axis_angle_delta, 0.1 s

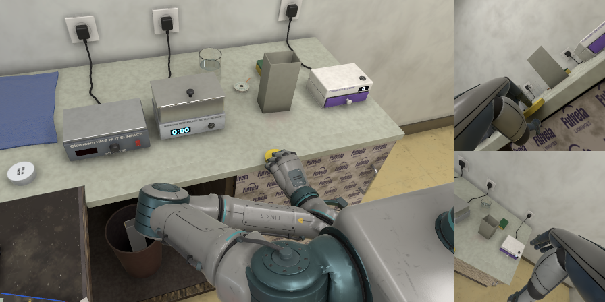R 439 -234 1223, -9 1 -100, 99 -6 -9, 93, tips 15 -10 122, 21 103 119, 4 105 123, -13 105 119, -28 101 98. L 456 25 761, 76 9 -64, -63 -8 -77, 9, tips 16 -27 120, 16 -70 123, 7 -33 76, -8 -29 70, -17 -31 62. Camera -65 348 1439, 64 -22 -73, -28 -96 5

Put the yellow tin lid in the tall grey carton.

right position: 0.0 0.0 0.0
left position: -0.1 0.0 0.2; rotation: -0.01 1.00 -0.01 0.4; gripper: 0.6; thumb: 0.0 -0.1 0.0; index: 0.0 0.4 0.0; middle: 0.0 0.0 0.1; ring: 0.0 0.0 -0.2; little: 0.1 0.0 0.1
